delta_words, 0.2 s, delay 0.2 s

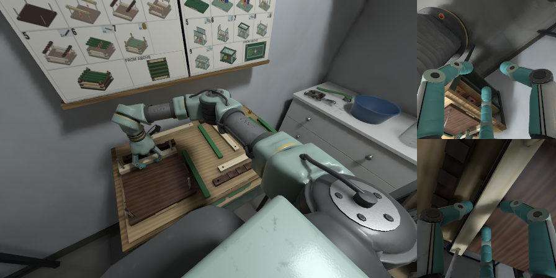R -255 533 393, -1 100 6, 48 5 -88, 52, tips 0 -33 147, 29 16 147, -31 17 147. L -486 419 -81, 0 100 0, -95 0 -30, 49, tips 0 33 147, 28 -17 146, -28 -16 147. Base. Head -34 46. Camera 716, 0 72 70, 100 0 0

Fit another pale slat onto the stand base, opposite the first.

R right 35 up 60 away 20 cw 9 close 1t500499500i501500500m502500500 L right 0 tipaway 0 close 1t500501500i500500501m500500500 B500500500 E500500
